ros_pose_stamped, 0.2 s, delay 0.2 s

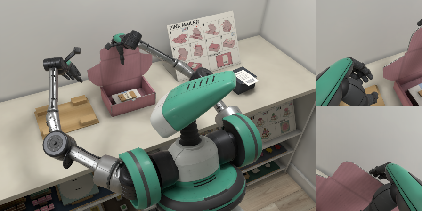R 764 18 1043, 34 -1 -94, 94 -1 34, 96, tips 15 -12 123, 21 104 125, 4 106 126, -13 106 122, -28 105 102. L 728 224 986, -1 -47 -88, -100 1 1, 30, tips 15 -24 124, 21 -69 125, 4 -69 125, -12 -70 122, -27 -72 109. Base. Camera -506 453 1890, 67 -34 -66, -44 -90 2
right_pose: {position: {x: 0.7636, y: 0.0179, z: 1.0431}, orientation: {x: 0.699, y: 0.694, z: 0.118, w: 0.123}}
right_gripper: {position: 0.0960}
right_thumb: {thumb_x: 0.0152, thumb_y: -0.0124, thumb_z: 0.1229}
right_index: {index_x: 0.0211, index_y: 0.1041, index_z: 0.1248}
right_middle: {middle_x: 0.0035, middle_y: 0.1059, middle_z: 0.1255}
right_ring: {ring_x: -0.0129, ring_y: 0.1063, ring_z: 0.1217}
right_little: {little_x: -0.0280, little_y: 0.1046, little_z: 0.1020}
left_pose: {position: {x: 0.7281, y: 0.2241, z: 0.9859}, orientation: {x: 0.684, y: -0.688, z: 0.167, w: 0.174}}
left_gripper: {position: 0.0303}
left_thumb: {thumb_x: 0.0151, thumb_y: -0.0239, thumb_z: 0.1239}
left_index: {index_x: 0.0209, index_y: -0.0688, index_z: 0.1252}
left_middle: {middle_x: 0.0040, middle_y: -0.0695, middle_z: 0.1251}
left_ring: {ring_x: -0.0123, ring_y: -0.0699, ring_z: 0.1219}
left_little: {little_x: -0.0274, little_y: -0.0723, little_z: 0.1093}
base: {forward: 0.0000, left: 0.0000, turn_left: 0.000}

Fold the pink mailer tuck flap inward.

right_pose: {position: {x: 0.7470, y: 0.0174, z: 1.0093}, orientation: {x: 0.696, y: 0.690, z: 0.141, w: 0.141}}
right_thumb: {thumb_x: 0.0155, thumb_y: -0.0125, thumb_z: 0.1236}
right_index: {index_x: 0.0212, index_y: 0.1061, index_z: 0.1245}
right_middle: {middle_x: 0.0036, middle_y: 0.1060, middle_z: 0.1255}
right_ring: {ring_x: -0.0128, ring_y: 0.1060, ring_z: 0.1217}
right_little: {little_x: -0.0280, little_y: 0.1048, little_z: 0.1020}
left_pose: {position: {x: 0.7279, y: 0.2241, z: 0.9863}, orientation: {x: 0.684, y: -0.688, z: 0.167, w: 0.174}}
left_gripper: {position: 0.0304}
left_thumb: {thumb_x: 0.0153, thumb_y: -0.0238, thumb_z: 0.1239}
left_index: {index_x: 0.0209, index_y: -0.0684, index_z: 0.1254}
left_middle: {middle_x: 0.0040, middle_y: -0.0697, middle_z: 0.1251}
left_ring: {ring_x: -0.0123, ring_y: -0.0698, ring_z: 0.1220}
left_little: {little_x: -0.0275, little_y: -0.0721, little_z: 0.1093}
